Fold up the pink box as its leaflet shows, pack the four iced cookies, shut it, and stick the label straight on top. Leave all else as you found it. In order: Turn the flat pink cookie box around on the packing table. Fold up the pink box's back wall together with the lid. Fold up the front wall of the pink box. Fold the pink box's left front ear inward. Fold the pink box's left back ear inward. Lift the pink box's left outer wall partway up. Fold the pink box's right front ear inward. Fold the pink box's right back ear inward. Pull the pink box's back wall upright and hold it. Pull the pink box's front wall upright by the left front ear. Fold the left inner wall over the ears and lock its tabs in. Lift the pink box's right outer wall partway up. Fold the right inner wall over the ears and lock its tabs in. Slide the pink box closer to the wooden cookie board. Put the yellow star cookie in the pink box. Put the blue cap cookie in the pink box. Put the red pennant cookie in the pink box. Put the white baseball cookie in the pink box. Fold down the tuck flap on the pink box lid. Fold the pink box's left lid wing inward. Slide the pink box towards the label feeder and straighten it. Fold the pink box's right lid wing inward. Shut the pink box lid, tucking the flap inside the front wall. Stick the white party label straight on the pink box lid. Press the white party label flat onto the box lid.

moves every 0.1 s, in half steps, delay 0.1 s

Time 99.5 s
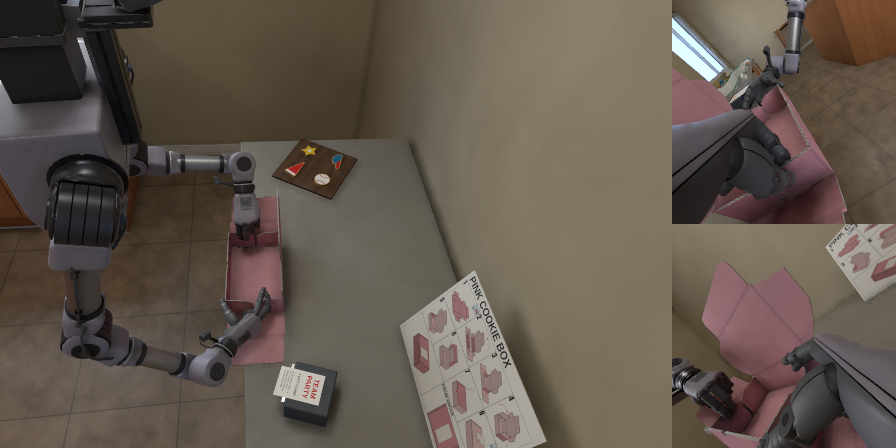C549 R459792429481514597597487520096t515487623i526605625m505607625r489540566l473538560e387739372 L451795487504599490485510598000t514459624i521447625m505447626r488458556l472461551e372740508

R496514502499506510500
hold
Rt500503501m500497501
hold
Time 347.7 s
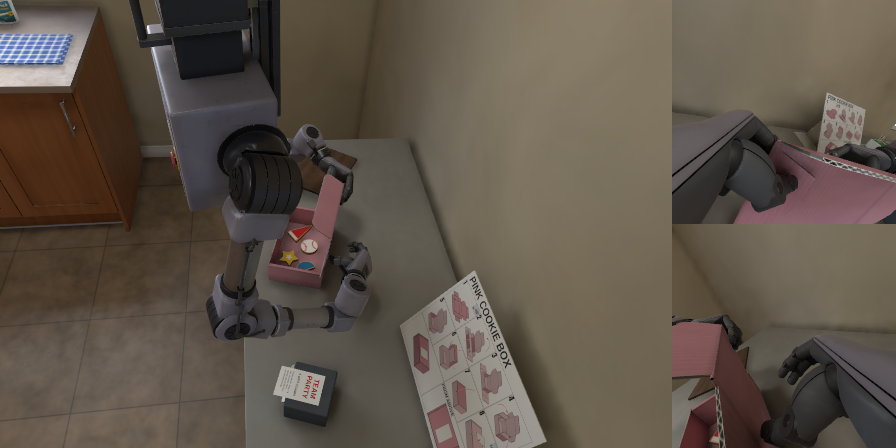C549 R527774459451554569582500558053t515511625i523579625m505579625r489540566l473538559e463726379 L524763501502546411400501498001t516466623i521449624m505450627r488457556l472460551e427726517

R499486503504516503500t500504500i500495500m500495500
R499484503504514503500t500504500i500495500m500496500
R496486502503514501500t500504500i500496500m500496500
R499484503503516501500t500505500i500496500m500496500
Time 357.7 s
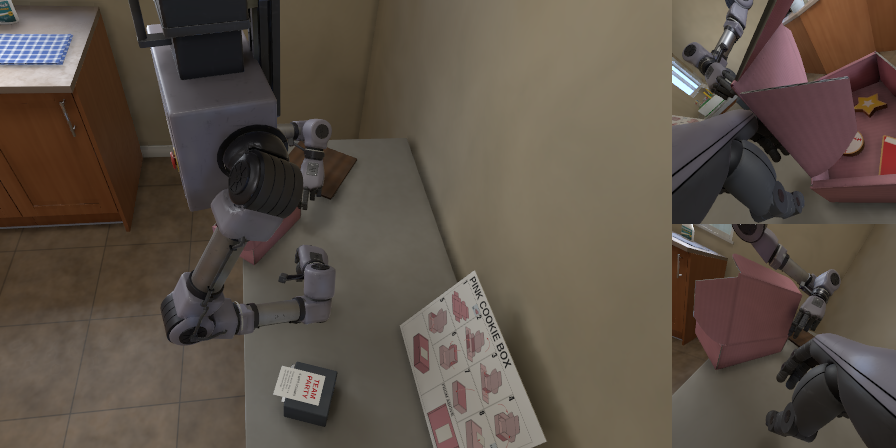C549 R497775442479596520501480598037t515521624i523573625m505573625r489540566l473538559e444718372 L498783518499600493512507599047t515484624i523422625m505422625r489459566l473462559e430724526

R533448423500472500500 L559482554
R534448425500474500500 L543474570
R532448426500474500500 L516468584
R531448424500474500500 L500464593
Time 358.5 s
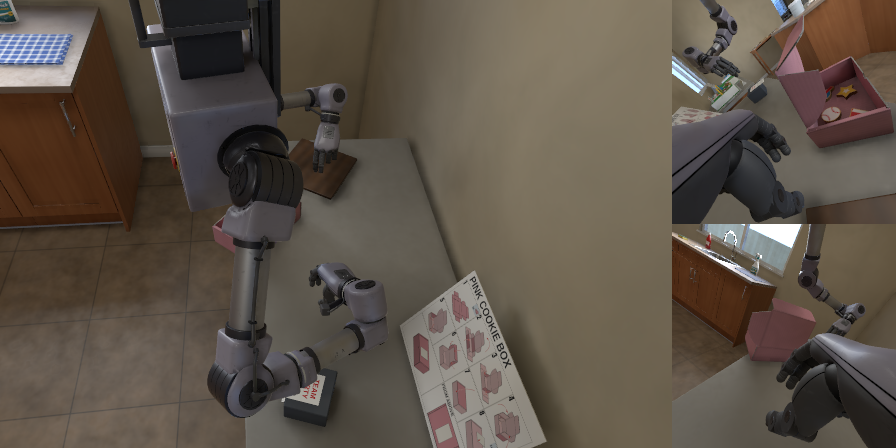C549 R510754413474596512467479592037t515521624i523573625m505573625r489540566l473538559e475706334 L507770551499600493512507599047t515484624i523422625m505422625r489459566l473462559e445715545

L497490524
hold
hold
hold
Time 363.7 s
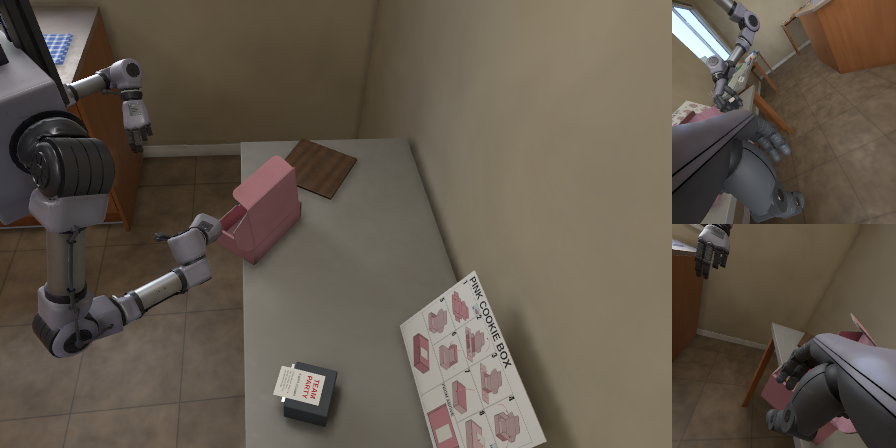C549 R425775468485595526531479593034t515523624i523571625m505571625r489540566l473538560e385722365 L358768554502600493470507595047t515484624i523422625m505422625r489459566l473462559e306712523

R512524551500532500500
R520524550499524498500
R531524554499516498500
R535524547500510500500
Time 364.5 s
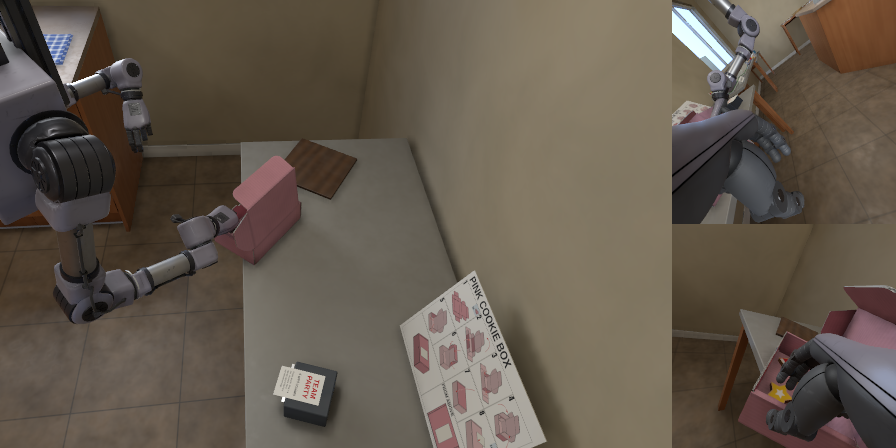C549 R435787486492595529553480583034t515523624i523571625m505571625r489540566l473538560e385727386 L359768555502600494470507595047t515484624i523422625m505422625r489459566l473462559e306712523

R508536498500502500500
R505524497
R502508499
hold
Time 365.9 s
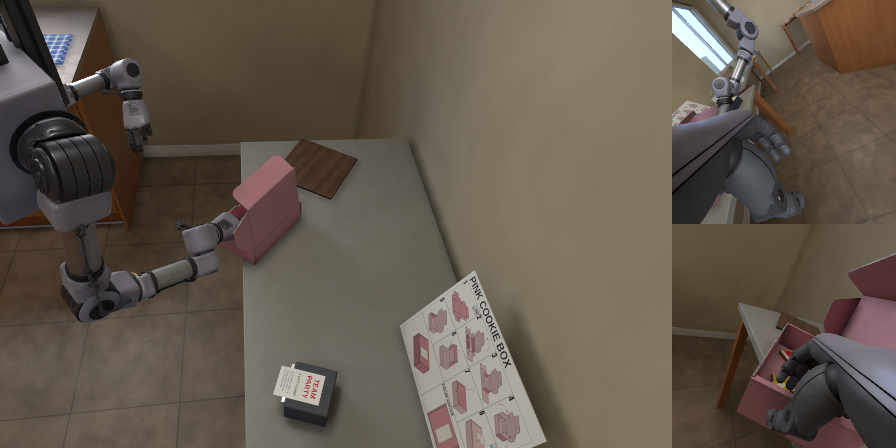C549 R437793486492595529553479582034t515523624i523571625m505571625r489540566l473538560e388728387 L358768554502600493470507595047t515484624i523422625m505422625r489459566l473462559e306712523

R501512502t500505500m500495500
R501512502t500504500i500496500m500495500
Rt500504500i500496500m500495500
Rt500504500i500496500m500495500
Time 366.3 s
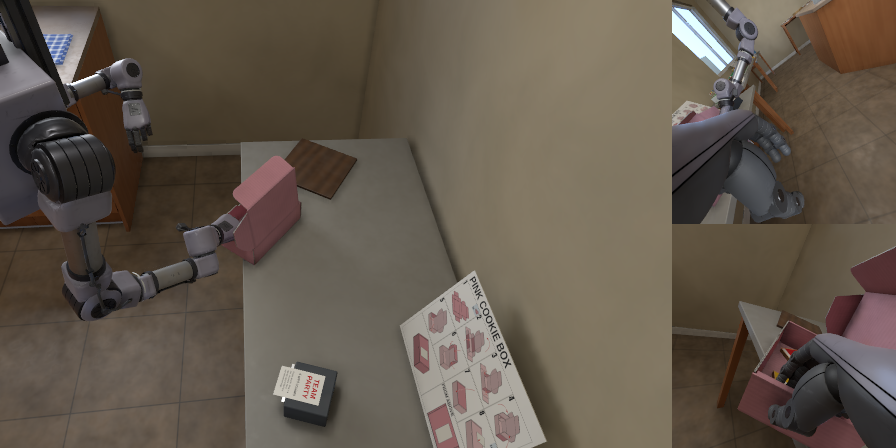C549 R437796486492595529553479582022t515529624i522566625m505565625r489540566l473538560e389728388 L358768554502600493470507595047t515484624i523422625m505422625r489459566l473462559e306712523

Rt500504500i500496500m500495500
Rt500504500i500496500m500495500
Rt500504500i500496500m500495500
Rt500504500i500496500m500495500
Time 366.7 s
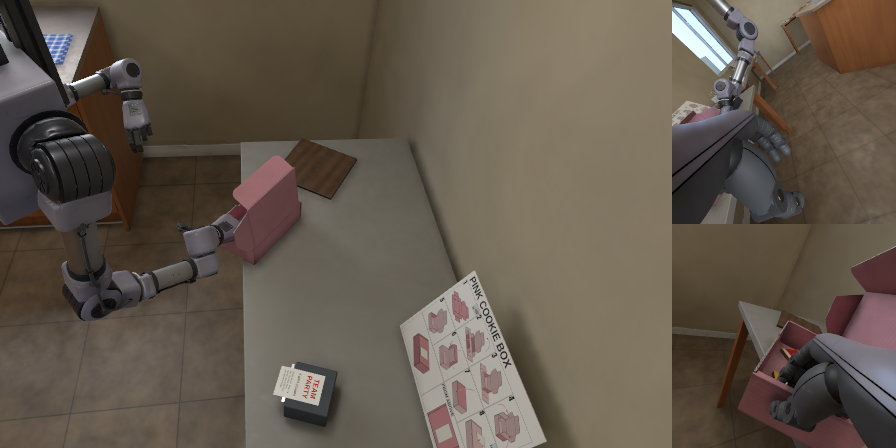C549 R437796486492595529553479582012t515533624i522561625m505558626r489540566l473538560e389728388 L358768554502600493470507595047t515484624i523422625m505422625r489459566l473462559e306712523

Rt500505500i500496500m500494500
Rt500499500i500496500m500500499
Ri500495500m500500499
R497502499t500504499i500499500m500496499
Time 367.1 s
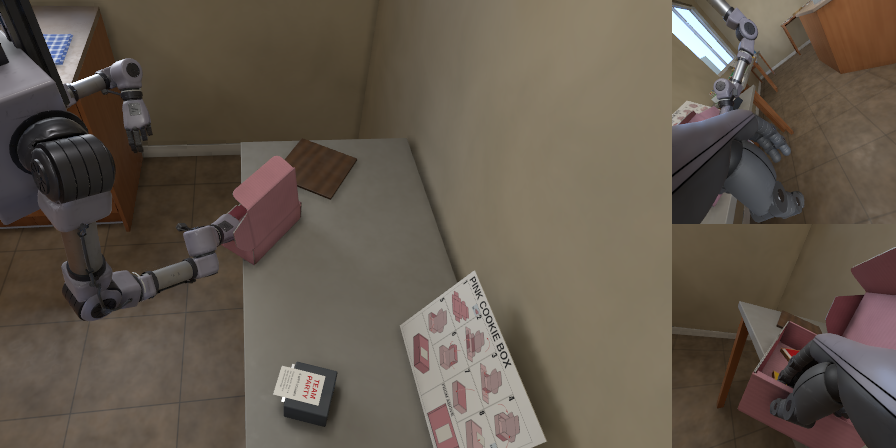C549 R437795486492595529553479582009t515534625i521557625m505557626r489540566l473538560e389728388 L359768554502600493470507595047t515484624i523422625m505422625r489459566l473462559e306712523

Rt501517495i500495498m500491497r500500499l500500498
Rt503527490i499490496m500486494r500500497
R502500499t504533485i499486494m500483491l500500497
R506500494500498500500i499486493m500483490r500500497
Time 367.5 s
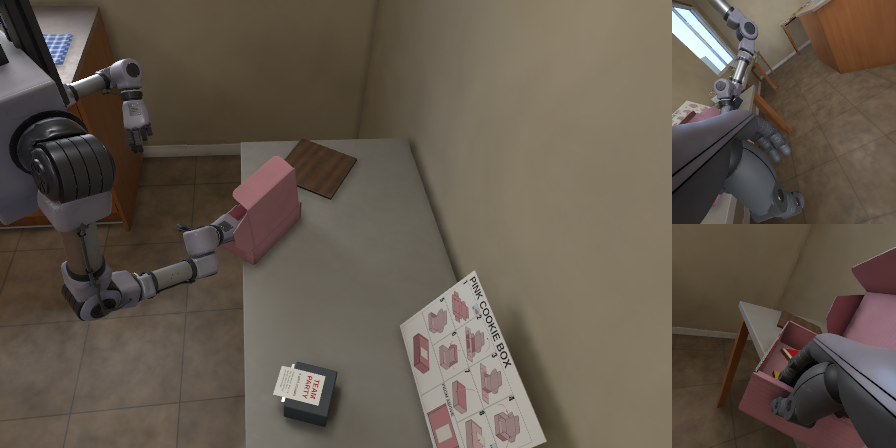C549 R437796486492595529553480582004t514537624i521556625m505555626r489540564l473538558e388728388 L358768554502600493470507595047t515484624i523422625m505422625r489459566l473462559e306712523

R512500489502494499500i499485493m500482490r500500497l500500498
R520500482500492500500l500500498
R525500475499490498500r500500497l500500498
R531500469499488498500
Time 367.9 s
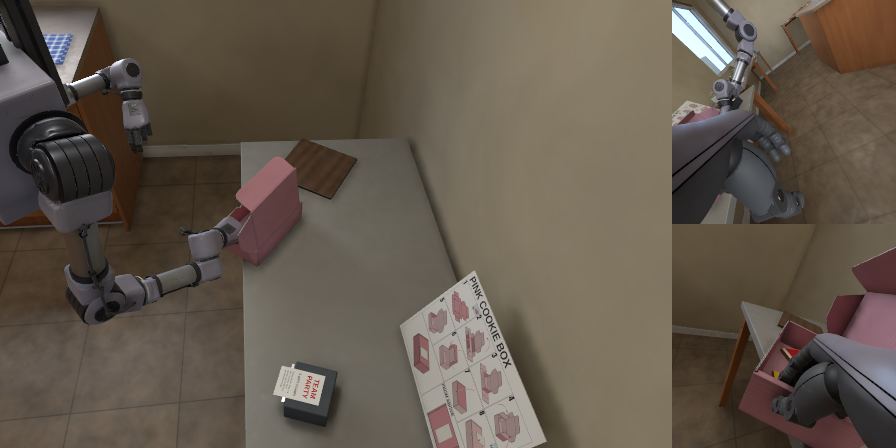C549 R440796483491595529549480585004t514537624i521556625m505555626r489540560l473538555e391728386 L358768554502600493470507595047t515484624i523422625m505422625r489459566l473462559e306712523

R535500468500486500500t505530486r500501497l500501498
R538500466500484500500
R541500462500482500500
R542500459500482500500i499486494r500501499l500501498
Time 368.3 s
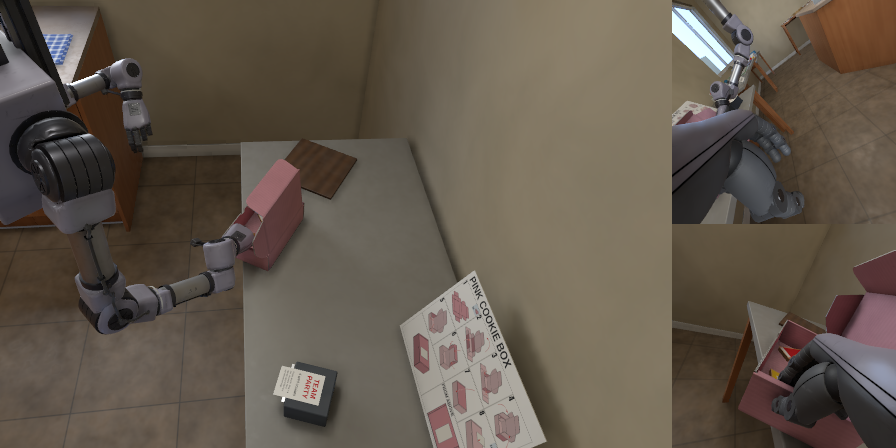C549 R447796476488595527539479590004t514537624i521556625m505555626r488541557l473538553e399728381 L358768554502600493470507595047t515484624i523422625m505422625r489459566l473462559e306712523

R544500460500482500500
R545500462500482500500
R547500461500482500500r500501499l500501499
R547500461500482500500
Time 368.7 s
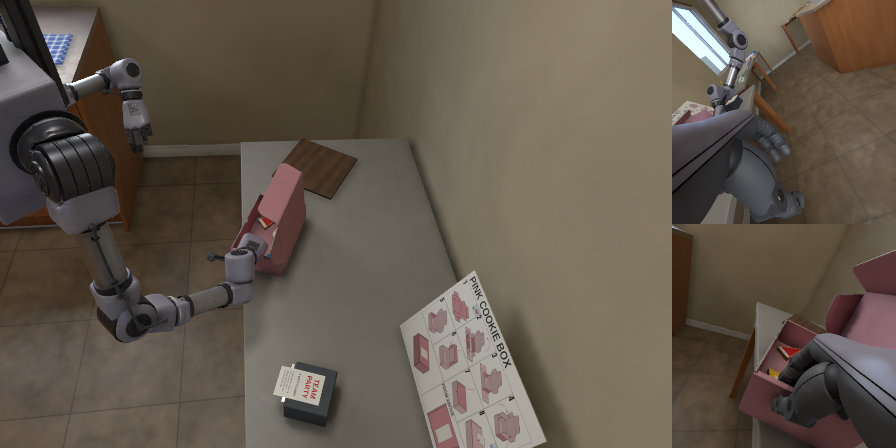C549 R456796467484595525526479594004t514537624i521556625m505556626r488542557l472539552e410727377 L358768554502600493470507595047t515484624i523422625m505422625r489459566l473462559e306712523

R545500462500482500500
R546500464500482500500
R548500463500482500500
R549500464500482500500m500481489
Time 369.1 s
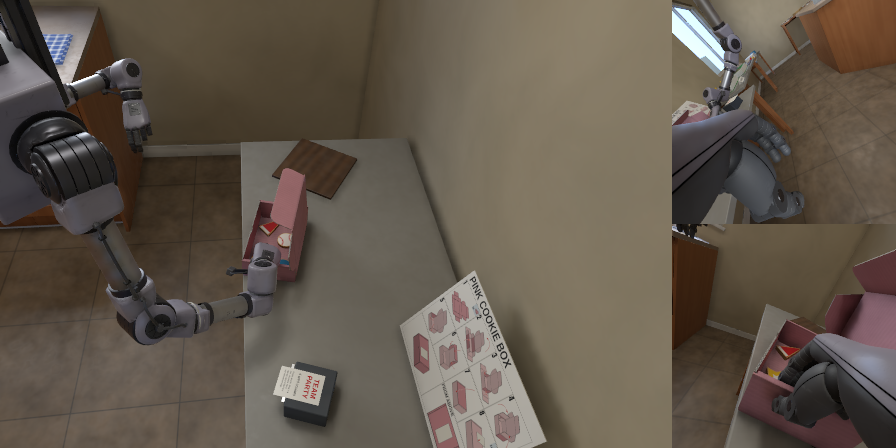C549 R466796459480595523513479597004t514537624i521556625m505556626r488543556l472540551e421725375 L358768554502600493470507595047t515484624i523422625m505422625r489459566l473462559e306712523

R547500465500482500500
R545500466500482500500
R545500469500484500500
R540498474500484500500
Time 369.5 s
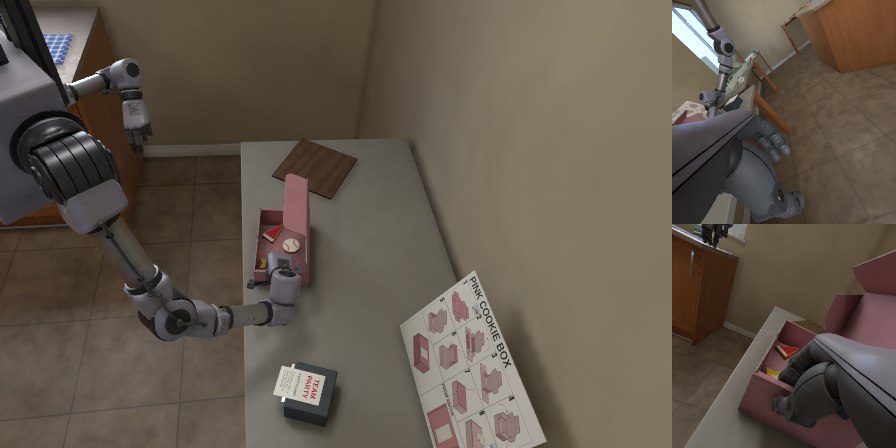C549 R476796451477595521499479598004t514537624i521556625m505556626r488543556l472540551e432723376 L358768554502600493470507595047t515484624i523422625m505422625r489459566l473462559e306712523

R535498476498486501500
R530500479498488501500
R527502483499490498500
R520500487499492498500
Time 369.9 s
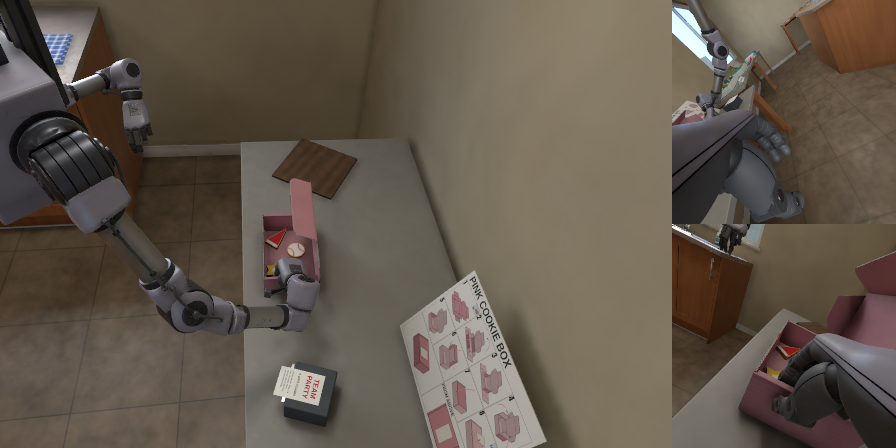C549 R483796446475595518489479597004t514537624i521556625m505555626r488543556l472540551e440720379 L358768554502600493470507595047t515484624i523422625m505422625r489459566l473462559e306712523

R513498491500496500500
R509500495
hold
hold
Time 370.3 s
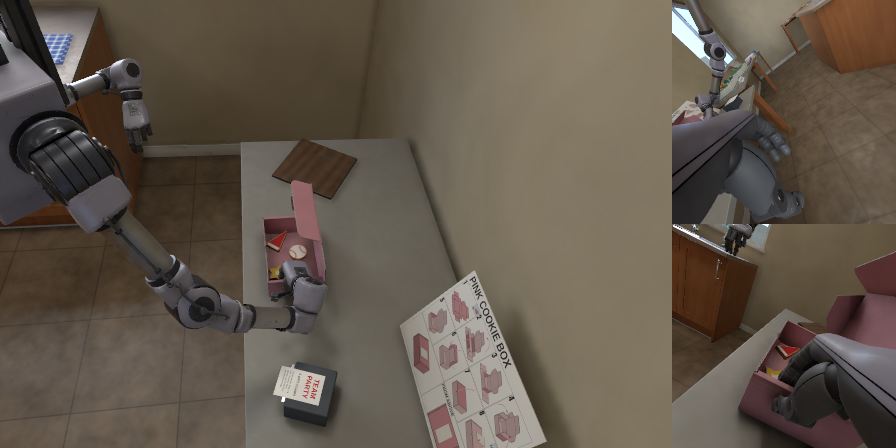C549 R486796444475595517486479597004t514537624i521556625m505555626r488543556l472540551e444718381 L358768554502600493470507595047t515484624i523422625m505422625r489459566l473462559e306712523

hold
R498500501500498500500t506530486m500480488 B501500500
R496500502 B502499499
R493500504 B502498498
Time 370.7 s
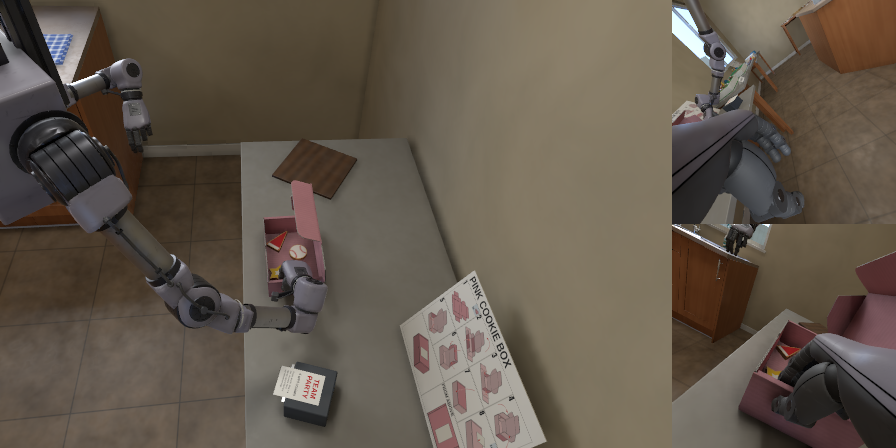C549 R486796444475595517485479597004t515537624i521556625m505555626r488543556l472540551e444718381 L359768554502600493470507595047t515484624i523422625m505422625r489459566l473462559e306712523

R490500503 B503497496
R488500504500498500500 B505497495
R486498508 B507496494
R482498510500498500500 B508496494
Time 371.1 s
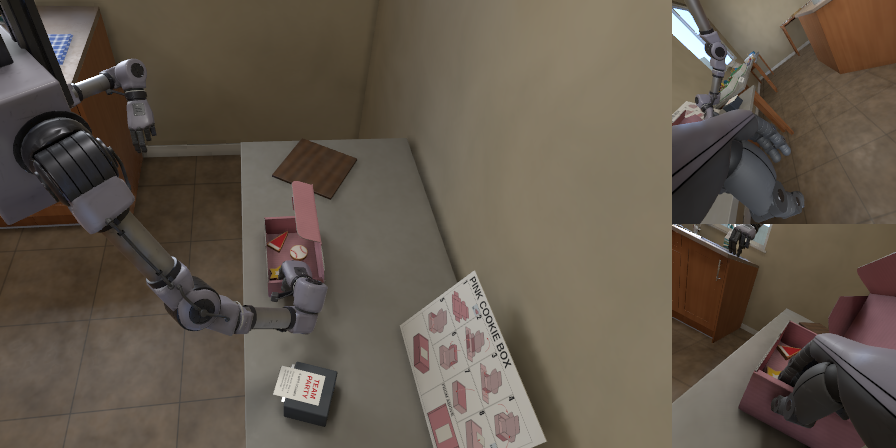C549 R486796444475595517485479597004t515537624i521556625m505555626r488543556l472540551e444719380 L362768555502600493471507596047t515484624i523422625m505422625r489459566l473462559e309712524

R480500509500498500500 B508495493
R476500511500496500500 B509494491
R474500512501496502500 B510493490
R473500513501496502500 B512493490
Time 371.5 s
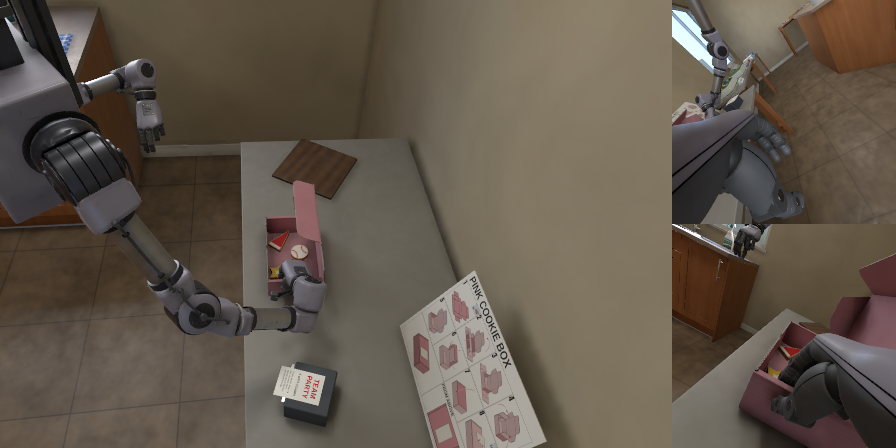C549 R485796445475595517486479597004t515537624i521556625m505555626r488543556l472540551e444721378 L371768556501600493474507596047t515484624i523422625m505422625r489459566l473462559e317712526

R471500513500496500500 B512493489
R466500514500496500500 B513492488
R468498513500496500500 B513492488
R466500514500494500500 B513491488
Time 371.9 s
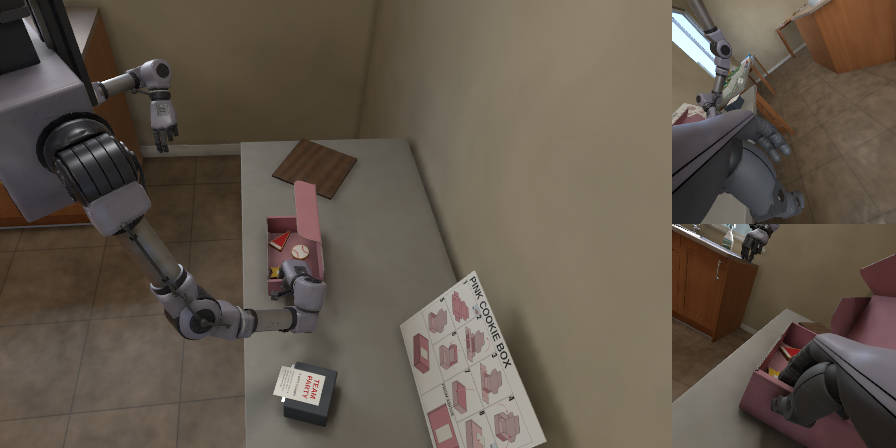C549 R486796445475595516486480597004t515537624i521556625m505555626r488543556l472540551e445722377 L380768557501600493477507597047t515484624i523422625m505422625r489459566l473462559e324712529

R464500517501494502500 B514491488
R466498516501496502500 B514491487
R466500516500496500500 B515491487
R465500515500494500500 B514491487
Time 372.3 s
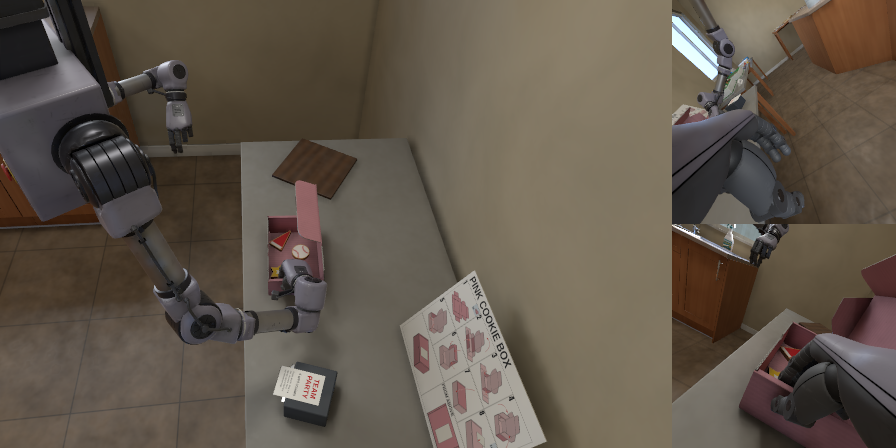C549 R486796445475595516486480597004t515537624i521556625m505555626r488543556l472540551e445723375 L392768557501600493480507598047t515484624i523422625m505422625r489459566l473462559e335712531

R467498515500494500500 B514491487
R467500515501496502500 B514492488
R466500514501496502500 B513492488
R467498515502496499500 B512492489
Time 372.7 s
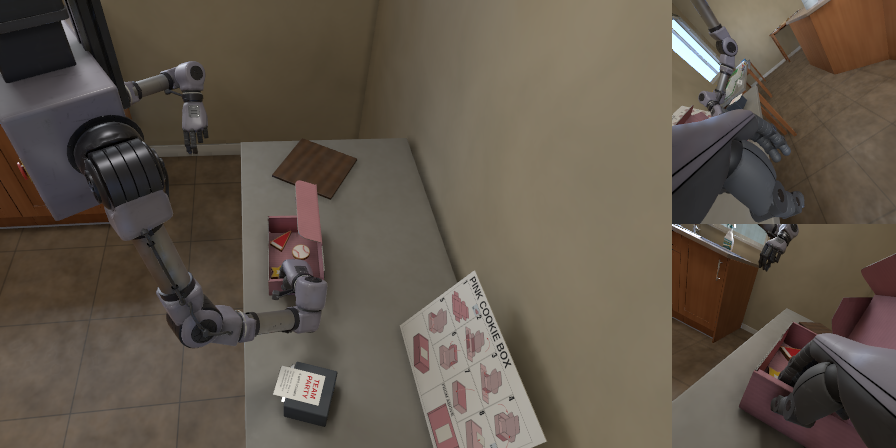C549 R486796445475595516486480597004t515537624i521556625m505555626r488543556l472540551e446725374 L404768558501600493484507599047t515484624i523422625m505422625r489459566l473462559e346712534

R470500512500496500500 B512492489
R474500512500496500500t504530487 B512493490
R475500513500496500500 B511494490
R476500511500496500500 B509494491
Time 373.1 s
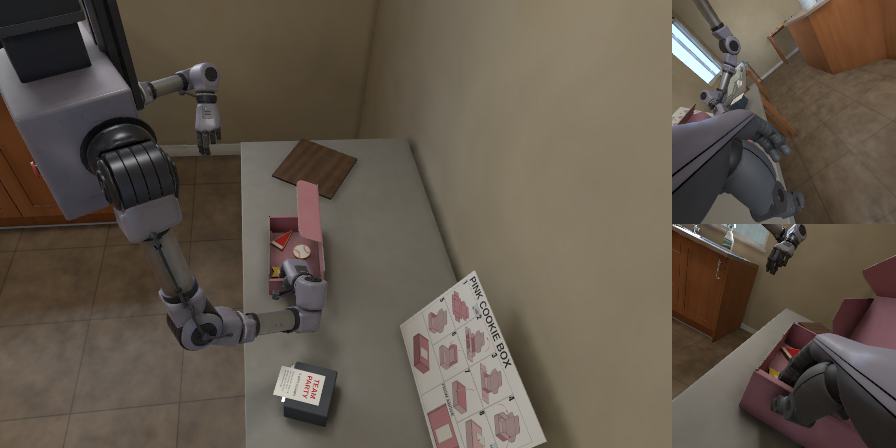C549 R486796446475595516485480597004t515537624i521556625m505554626r488543556l472540551e446726373 L414768557501600493487507599047t515484624i523422625m505422625r489459566l473462559e355712535

R477500508 B508495492
R481500506501498502500 B508495493
R484500509 B507496494
R488500507500498500500 B505497496
